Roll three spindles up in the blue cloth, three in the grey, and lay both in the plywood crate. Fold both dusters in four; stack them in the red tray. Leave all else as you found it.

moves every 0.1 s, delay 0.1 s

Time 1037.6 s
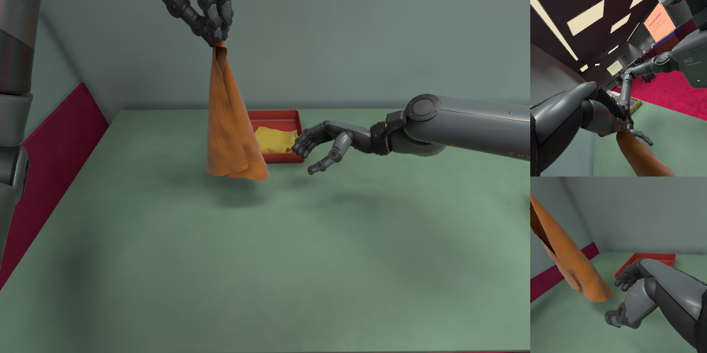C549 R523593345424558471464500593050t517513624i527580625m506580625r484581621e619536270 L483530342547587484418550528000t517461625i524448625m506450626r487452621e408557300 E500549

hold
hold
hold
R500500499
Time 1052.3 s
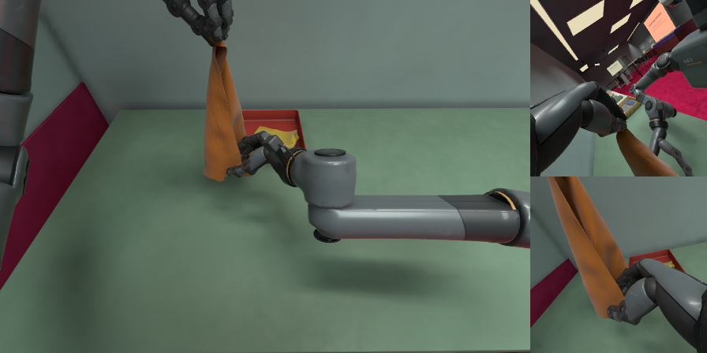C549 R485590339419557510513500599029t517523624i525568625m506569625r485569621e607567286 L483530342547587484418550528000t517461625i524448625m506450626r487452621e409557300 E500549

Rt500504500i499494500m500495500r501494500
R500500500t500504500i499494500m500495500r501494499
Rt500505500i499494500m500495500r501494499
Rt500505500i499494500m500495500r501494500
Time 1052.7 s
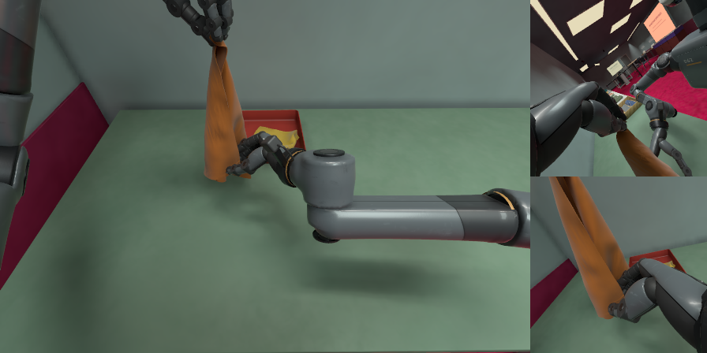C549 R485590339419557510513500599017t517528624i525561625m506563625r486561621e607567286 L483530342547587484418550528000t517461625i524448625m506450626r487452621e409557301 E500549

Rt500505500i499493500m500495500
Rt500505500i499493500m500495500r500495500
Rt500505500i499493499m500494500r501494500
Rt500505500m500494500r500494500
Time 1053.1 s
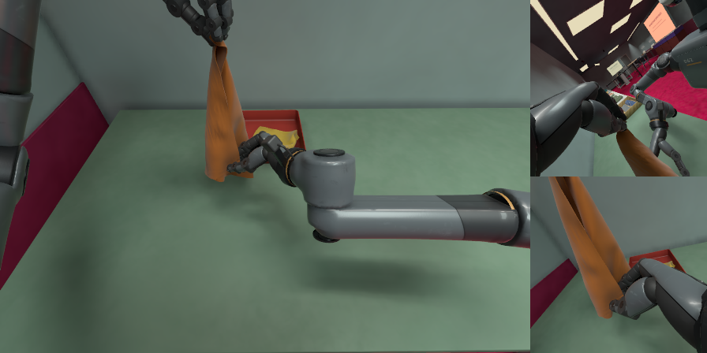C549 R485590339419557510513500599004t517534624i524553626m506557625r487555621e607567286 L483530342547587484418550528000t517461625i524448625m506450626r487452621e409557301 E500549

Rt500506500i500496499m500494500r500495500
Rt500507500m500494500
Rt500508499
Rt501511497i499493498m500496498
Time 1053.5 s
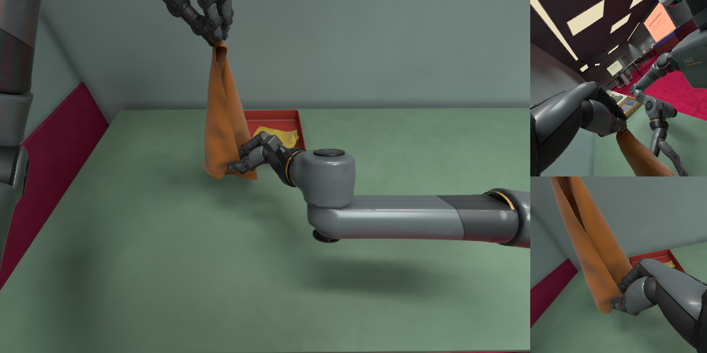C549 R485590339419557510513500599000t516536625i524551625m506550626r487548621e607567286 L483530342547587484418550528000t517461625i524448625m506450626r487452621e409557301 E500549

Rt502519494i499489496m500494497
Rt503525490i499486494m500492495
Rt503524491m500492496
hold
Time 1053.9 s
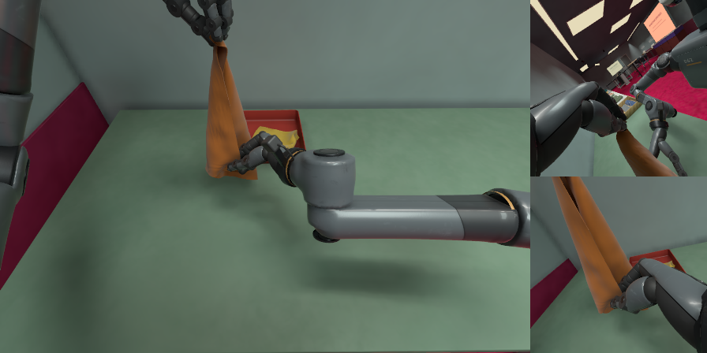C549 R485590339419557510513500599000t516538625i524550625m506549626r487548621e607567286 L483530342547587484418550528000t517461625i524448625m506450626r487452621e409557301 E500549

hold
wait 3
R503498501500500499500 L500500501
R506496502500499497500 L501500502
R512493504499498495500 L501500504
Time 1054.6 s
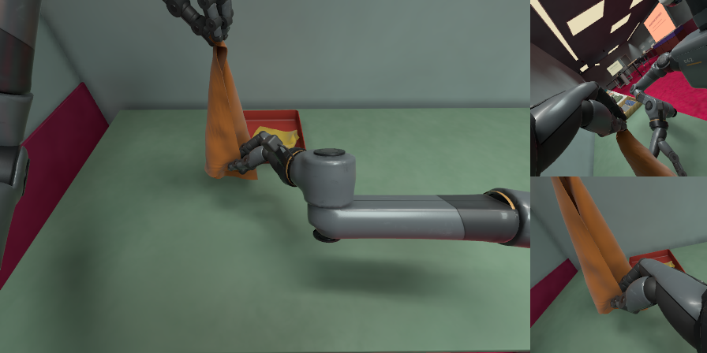C549 R485590339419558510513500599000t516539625i524550625m506549626r487548621e607567286 L483530342547587484418550528000t517461625i524448625m506450626r487452621e409557301 E500549

R517490507499497493500 L501500505500500501500
R522488509499496492500e511464493 L501500507
R525486509498496491500e512460490 L502499508501499501500
R525485509498496490500e510461489 L502499508501499501500
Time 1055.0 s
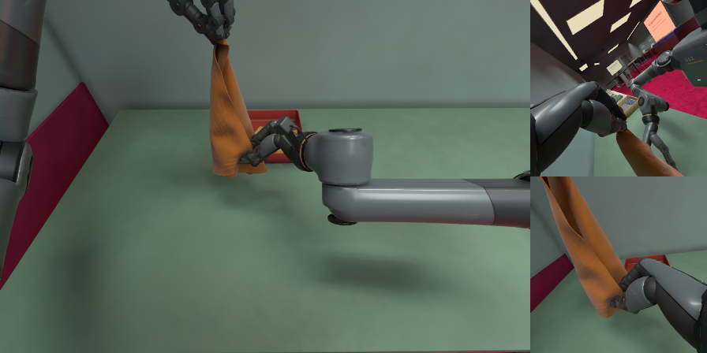C549 R492587342425565506509500600000t516539625i524550625m506549626r487548621e612555284 L483530344546587483418549528000t517461625i524448625m506450626r487452621e410556302 E500549

R525486510499496490500 L502500508
R525486510499495490500 L502500508500499501500
R525485510499495490500 L502500507
R525485509499495490500 L503501505501499502500
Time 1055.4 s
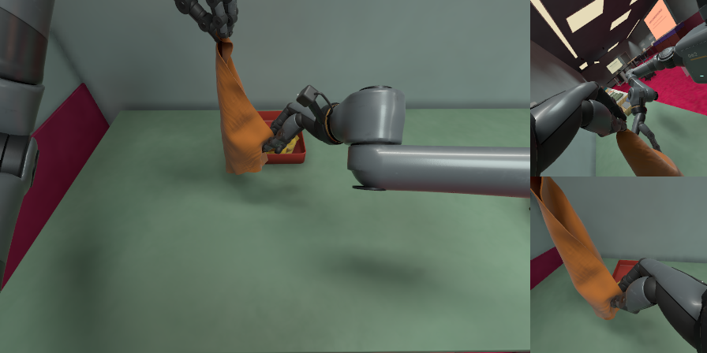C549 R504581346435576500502502600000t516539625i524551625m506549626r487548621e615541279 L484531348545588485417548527000t517461625i524448625m506450626r487452621e412555303 E500549

R525485508500495491500 L505501503501498502500
R525485508501495492500 L507500500501498502500
R525484508501494492500 L508501498501498502500
R525484507502494492500 L508502498501498502500
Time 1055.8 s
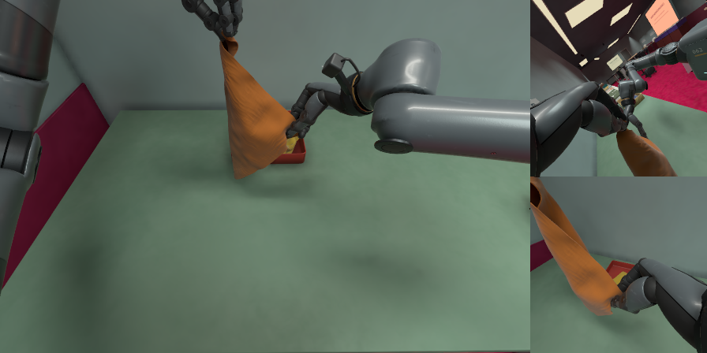C549 R515575350445584496495502600000t516539625i524551625m506549626r487548621e617532273 L486531350543589486415545526000t517461625i524448625m506450626r487452621e414553304 E500549

R525484507502494492500 L508502498500498501500
R525485507502494492500 L509501497500498501500
R525484507502494493500 L509502497501498502500
R525484507502494493500 L509502497501498502500
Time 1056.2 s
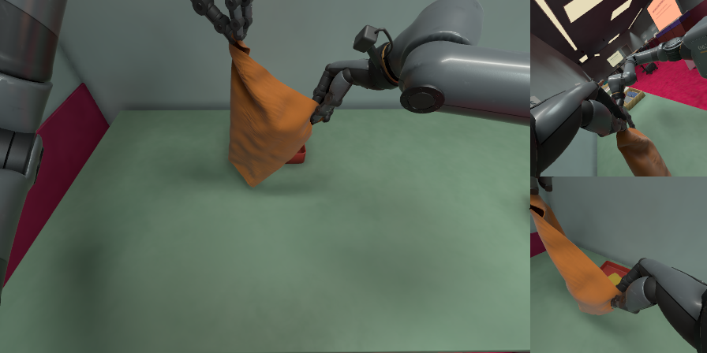C549 R526568353456590494486500599000t516539624i524551625m506549626r487548621e618528269 L490532349542590488413543523000t516461625i524448625m506450626r487452621e414554304 E500549

R525484507501493492500 L509501497501498502500
R524484507501493492500 L508501497500498502500
R524485507502494492500 L508502497500498502500
R525485507503494493500 L510503496501498502500
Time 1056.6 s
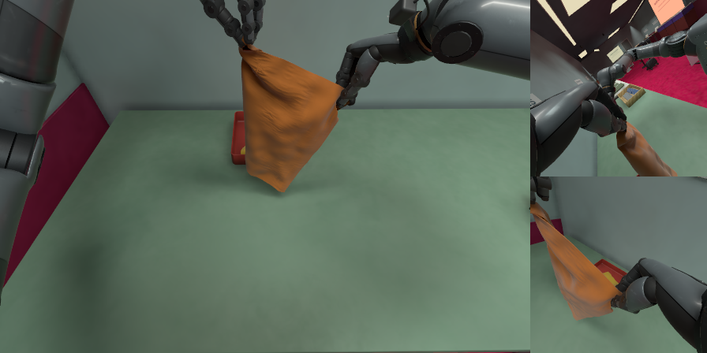C549 R538562356467594492476500597000t516540624i524551625m506549626r487548621e618526267 L493533348539592490411540521000t516461625i524448625m506450626r487452621e414554304 E500549

R525486506503494493500 L513503494501498502500
R525487503503494493500 L516504491500497502500
R525488502503494493500 L519505489500497502500
R525490501504495493500 L522506487501497503500
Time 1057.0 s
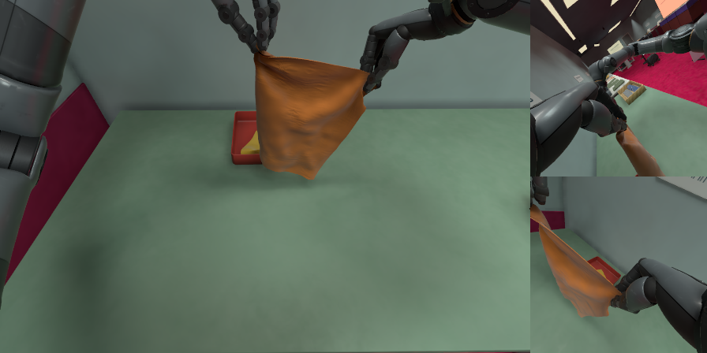C549 R549556358478597494467499594000t516540624i524551625m506549626r487548621e619525264 L499534345536593492409537518000t516461625i524448625m506450626r487452621e414554304 E500549

R524491500504495494500 L525507486501497503500
R525491500504494494500 L526507485501496503500
R525491500505494494500 L526508485500496503500
R525491500505494494500 L526508485500497502500
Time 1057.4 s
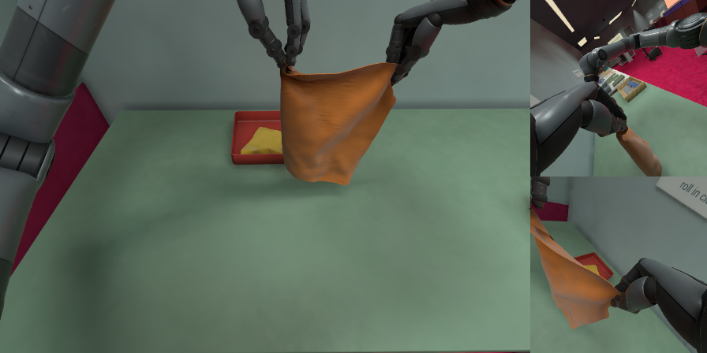C549 R560552358487599498459496591000t516540624i524551625m506549626r487548621e620525261 L509538340532595495406532514000t516461625i524448625m506450626r487452621e416555305 E500549

R525491499504494494500 L526507485500497502500
R524492499504494494500 L526507485501496503500
R524493499505495495500 L526508485501496503500e506494503
R523495498504495495500e501498489 L526507484500497502500
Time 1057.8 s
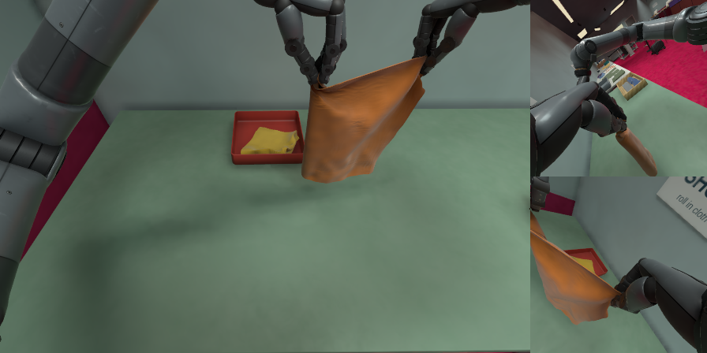C549 R572548358496600505451494587000t516540624i524551625m506549626r487548621e621524257 L521541333528596497404528509000t516461625i524448625m506450626r487452621e420554306 E500549

R522498498504495496500 L526506485500497502500
R520499498504495497500 L526507485500496502500
R520503497503495497500 L527507485500496502500
R520504497503495497500 L527506486500496502500
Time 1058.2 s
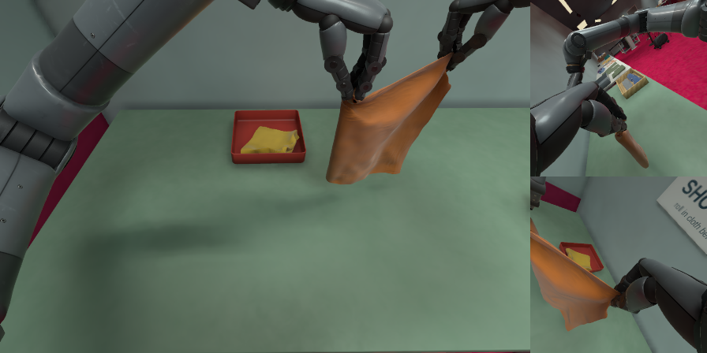C549 R582546358502599511444492582000t516540624i524551625m506549626r487548621e622523252 L532544327525597498403525504000t516461625i524448625m506450626r487452621e424551308 E500549

R520504497503495497500 L527506486500496502500
R519504497502495498500 L527507485500497502500
R519504497502495498500 L526506485500497502500
R519505496503495498500 L526506486500496502500
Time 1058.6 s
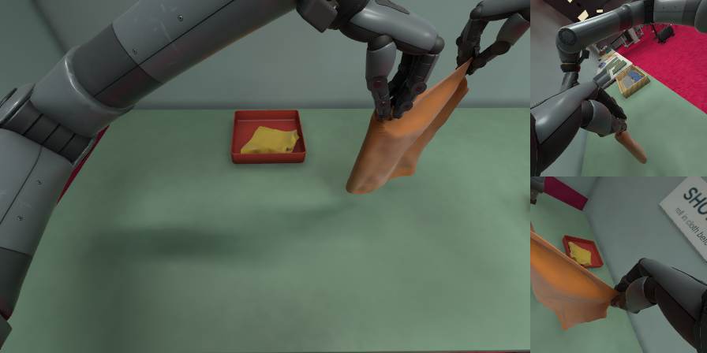C549 R590548357505599516437491577000t516540624i524551625m506549626r487548621e622524248 L544547320521598499402521498000t516461625i524448625m506450626r487452621e432548310 E500549

R519504496503495497500 L526506486500496501500
R517504497503496498500 L524505487500496501500
R514503498502496498500 L520505489500497502500
R511502499 L514504492
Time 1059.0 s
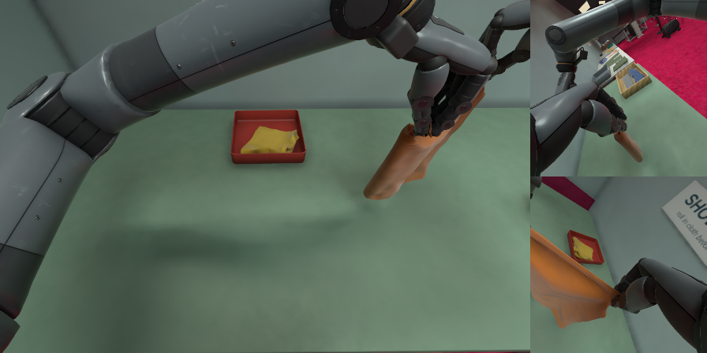C549 R598550355506598521431489572000t516540624i524551625m506549626r487548621e623524244 L555549315519598501402519493000t516461625i524448625m506450626r487452621e440545311 E500549

R506501499501499499500 L508502496501499500500
L503501498
R500500500500499500500
hold
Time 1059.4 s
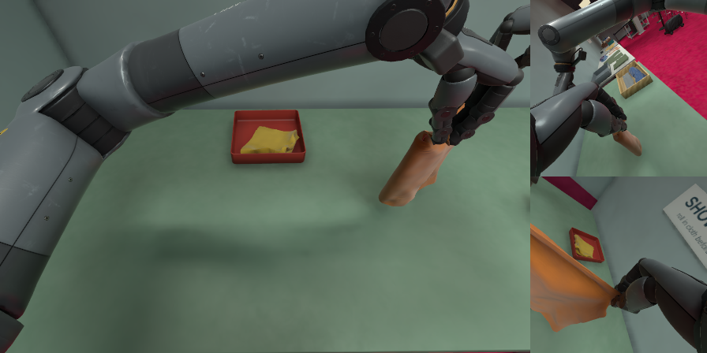C549 R602551355508597522429489570000t516540624i524551625m506549626r487548621e623524243 L560551312518598502402518491000t516461625i524448625m506450626r487452621e444544311 E500549

R500500500
hold
hold
hold
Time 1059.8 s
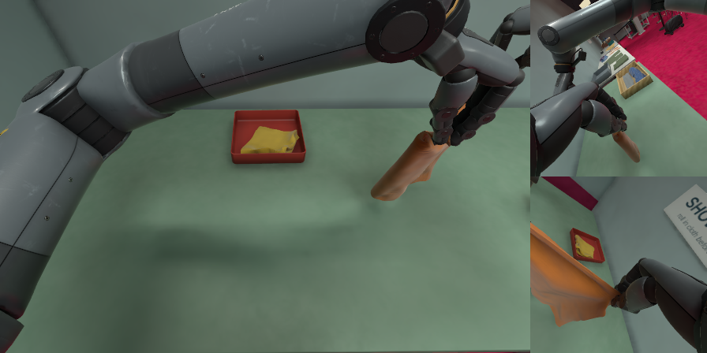C549 R602551355507597522429490570000t516540624i524551625m506549626r487548621e623524243 L560551312518598502402518491000t516461625i524448625m506450626r487452621e444544311 E500549

hold
hold
hold
hold
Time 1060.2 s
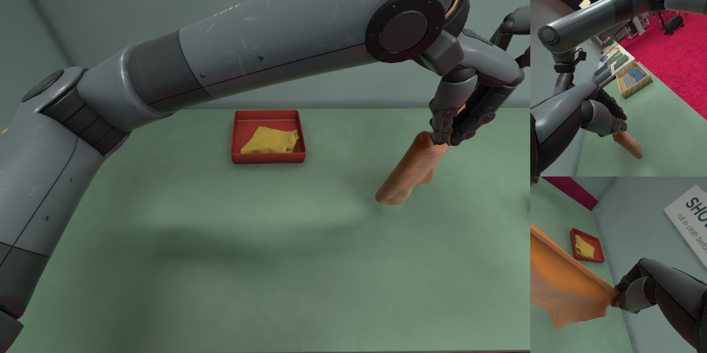C549 R602551355507597522429490570000t516540624i524551625m506549626r487548621e623524243 L560551312518598502402518491000t516461625i524448625m506450626r487452621e444544311 E500549

hold
hold
hold
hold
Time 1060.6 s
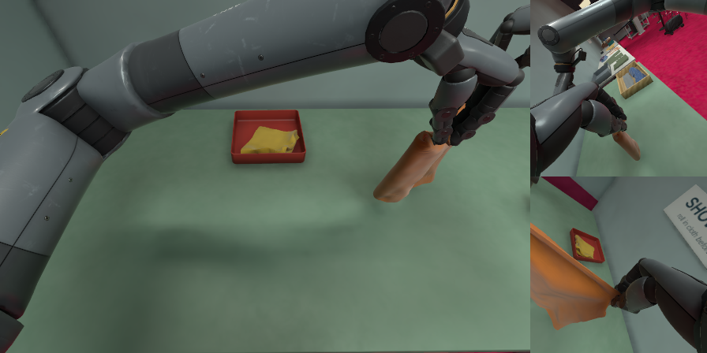C549 R602551355507597522429490570000t516540624i524551625m506549626r487548621e623524243 L560551312518598502402518491000t516461625i524448625m506450626r487452621e444544311 E500549

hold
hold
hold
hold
